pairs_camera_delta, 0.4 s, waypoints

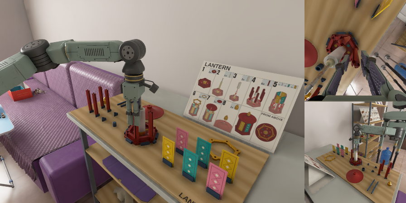R -62 61 684, 0 91 42, -27 41 -87, 32. Base. Camera 480, 0 -90 -43

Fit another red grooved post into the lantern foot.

position x=+0 y=-29 z=-14 rotation rx=+0.7 ry=+0.1 rz=-0.1
